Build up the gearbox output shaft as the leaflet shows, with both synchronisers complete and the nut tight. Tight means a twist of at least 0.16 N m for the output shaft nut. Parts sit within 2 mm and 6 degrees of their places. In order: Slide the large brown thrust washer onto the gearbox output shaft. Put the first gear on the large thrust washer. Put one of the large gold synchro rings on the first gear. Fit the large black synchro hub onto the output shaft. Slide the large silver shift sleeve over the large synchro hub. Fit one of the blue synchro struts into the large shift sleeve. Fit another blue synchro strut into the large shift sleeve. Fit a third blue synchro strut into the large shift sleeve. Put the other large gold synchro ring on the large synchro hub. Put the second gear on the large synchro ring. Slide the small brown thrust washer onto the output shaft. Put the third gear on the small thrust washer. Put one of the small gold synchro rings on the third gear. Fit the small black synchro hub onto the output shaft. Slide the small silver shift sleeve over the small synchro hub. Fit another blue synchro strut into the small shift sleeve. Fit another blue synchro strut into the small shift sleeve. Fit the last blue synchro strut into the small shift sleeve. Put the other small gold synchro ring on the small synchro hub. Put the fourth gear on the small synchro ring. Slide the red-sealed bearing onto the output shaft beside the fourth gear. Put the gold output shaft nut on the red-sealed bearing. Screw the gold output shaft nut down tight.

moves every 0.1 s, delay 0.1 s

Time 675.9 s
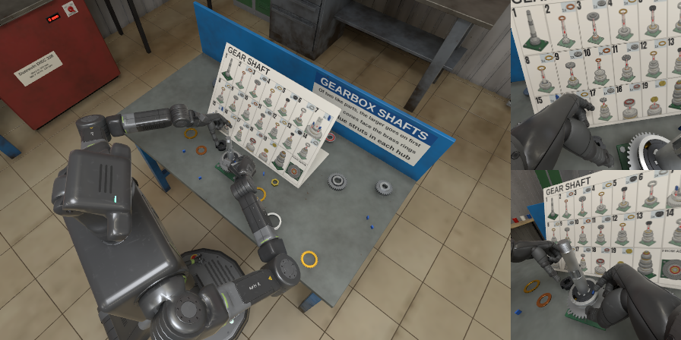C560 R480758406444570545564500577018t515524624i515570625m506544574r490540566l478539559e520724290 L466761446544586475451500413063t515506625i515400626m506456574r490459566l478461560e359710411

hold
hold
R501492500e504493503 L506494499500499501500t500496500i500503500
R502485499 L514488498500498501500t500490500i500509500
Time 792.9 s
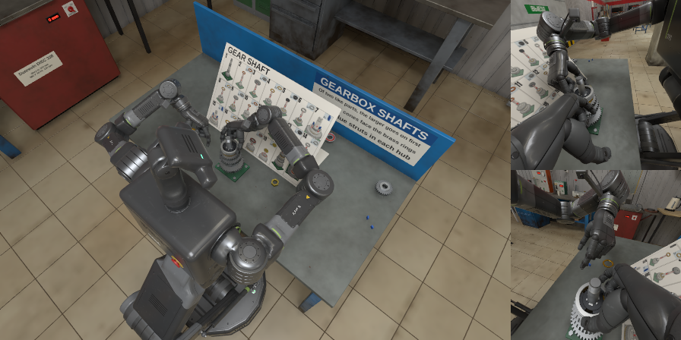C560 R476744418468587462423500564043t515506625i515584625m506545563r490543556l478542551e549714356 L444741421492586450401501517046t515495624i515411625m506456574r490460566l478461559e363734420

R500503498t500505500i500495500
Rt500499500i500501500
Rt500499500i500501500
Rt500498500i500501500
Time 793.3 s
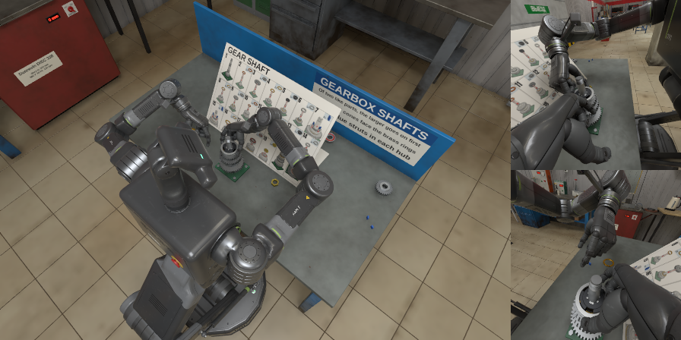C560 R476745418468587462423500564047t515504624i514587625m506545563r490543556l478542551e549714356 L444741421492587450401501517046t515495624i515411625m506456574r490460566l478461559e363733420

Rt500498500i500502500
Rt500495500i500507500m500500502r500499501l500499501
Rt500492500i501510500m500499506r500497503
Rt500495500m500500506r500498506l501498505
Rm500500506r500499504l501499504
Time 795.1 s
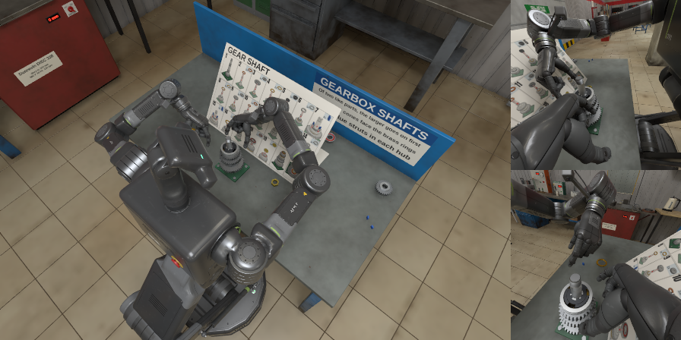C560 R485740428467586462424500565058t515497624i515597625m506543574r490540566l478539560e545711359 L444741421492586450401501517046t515495624i515411625m506456574r490460566l478461559e363733420

R536497487501506499500t500511500i500488500e526498478
R541499470501509499500t500511500i500488500e541502461
R545499459502511499500t500511500i500488500e546503449
R548499454502512499500t500510500i500488500
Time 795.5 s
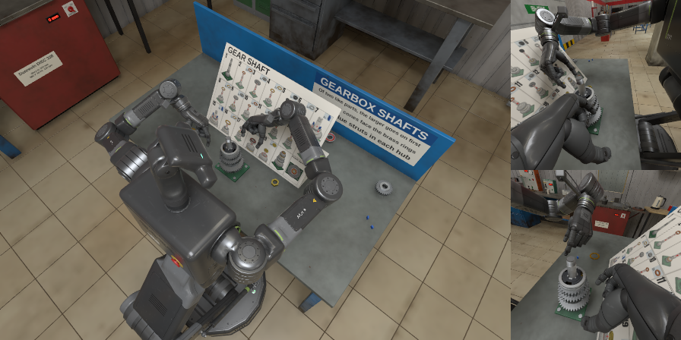C560 R501740419465588467431500573039t515509625i515583625m506543574r490540566l478539560e560711346 L444741421492587450401501517046t515495624i515411625m506456574r490460566l478461559e363734420

R550499452501512498500t500510500i500488500
R549500454501512498500t500509500i500488500
R550502456501512498500t500509500i500489500e525499438
R552504457501512498500t500510500i500495500e520498438
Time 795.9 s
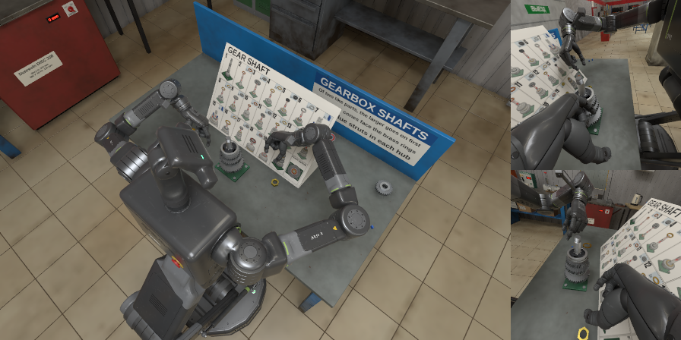C560 R521741402462589476445499584020t515521625i515568626m506543574r490540566l478539560e574712320 L444741421492586450401501517046t515495624i515411625m506456574r490460566l478461559e363733420

R554506459500512499500t501500500e514498440
R555509462500511499500t501505498i501492498m500500499r500500499l501500499e508500444
R556511464500511498500t500502500i500498500m499500500r500501500l501500500e504498448
R556514466501512498500t500504499i500498499m499500500r500501500e501498453
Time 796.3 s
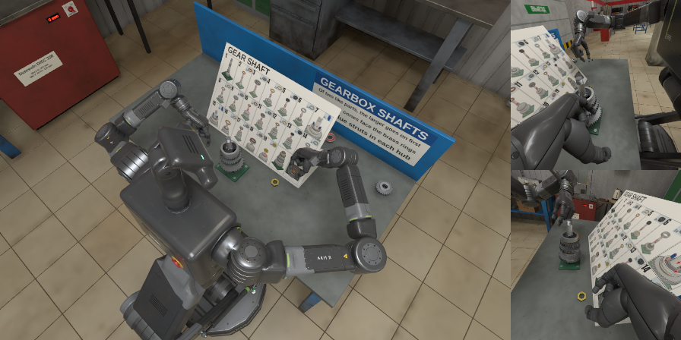C560 R544744387460590483460500592011t515527624i516562625m506543574r490540566l479539559e578712297 L444741420492587450401501517046t515495624i515411625m506456574r490460566l478461559e363734420

R557515469501512498500t501509498i501493498m500500498r500500498l500500499
R558517471500512498500t500501500i500501500m500500501r500499500l500499500
R558518473500512497500t500501500i500501500m500500501
R557518474500512497500t500507499i500494499m500500499r500500499l500500499
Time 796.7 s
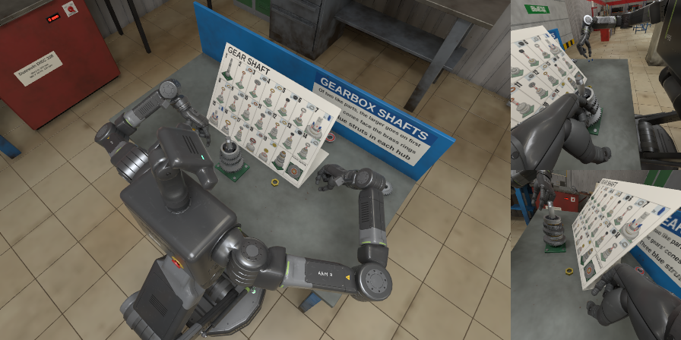C560 R567751376461591491476500597007t516530623i516562624m506543574r490540565l479539559e577712282 L444741420492587451401501517046t515495624i515411625m506456574r490460566l478461559e363734420

R557519474500511498500t501516495i502485495m500500497r500500497l501500497
R558519473500512498500t501516495i502485495m500500497e497499486
R558519473500512498500t499492503i498510503m500500502r500500502l500500502e498498490
R558518474500512497500m500500502r500500502l500500502
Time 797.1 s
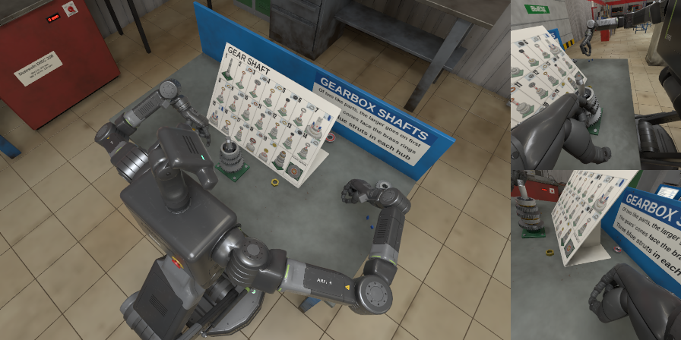C560 R591759366462592497493500600000t516539622i517553622m506543572r490540563l479539557e576712276 L444741420492587451401501517046t515495624i515411625m506456574r490460566l478461559e363734420

R556519475500511497500t499490503i498511503m500500502r500500502
R551517477500510497500m500500501r500501501l500500501
R543514480500509498500
R532510485500507498500
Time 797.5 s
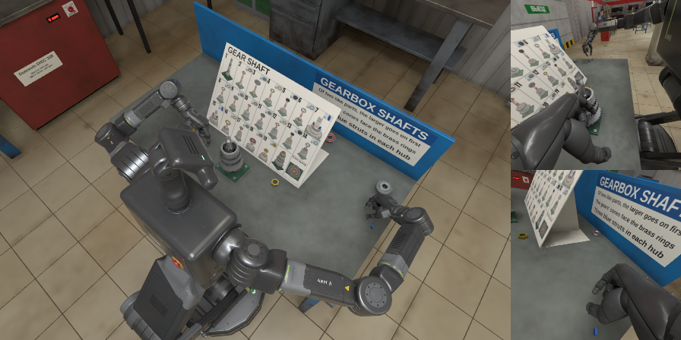C560 R612766357464593503507499600009t515530625i515563625m506543574r490540566l479539560e576714277 L444741420492587451401501517046t515495624i515411625m506456574r490460566l478461559e363734420

R523507490500505499500
R514503494499503499500
hold
hold
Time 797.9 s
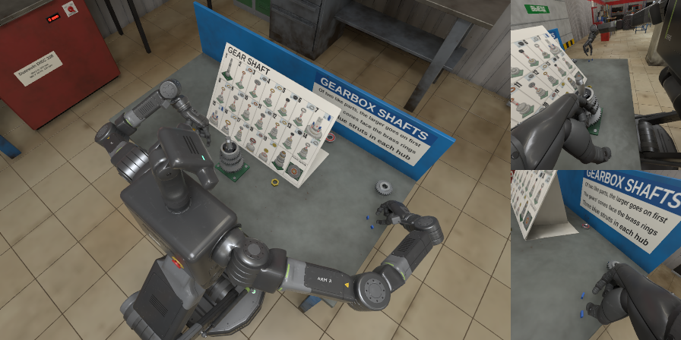C560 R619768354466594504512500599009t515530625i515563625m506543574r490540566l479539560e576715280 L444741420492587451401501517046t515495624i515411625m506456574r490460566l478461559e363734420

hold
R499499500
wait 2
R499499501
hold
R499499502
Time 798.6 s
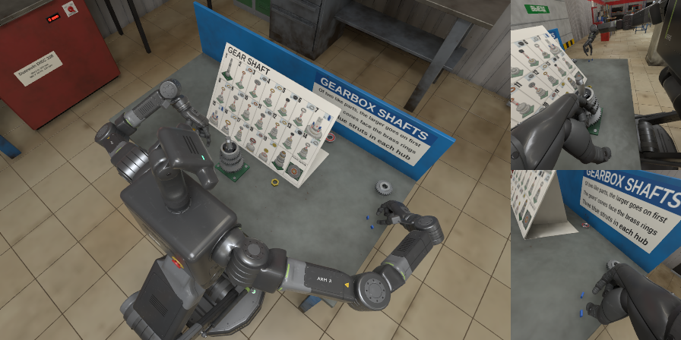C560 R619768354466594504512500599009t515530625i515563625m506543574r490540566l479539560e576715280 L444741420492587451401500517046t515495624i515411625m506456574r490460566l478461559e363734420

R499499501
hold
hold
R495503503
R491508507
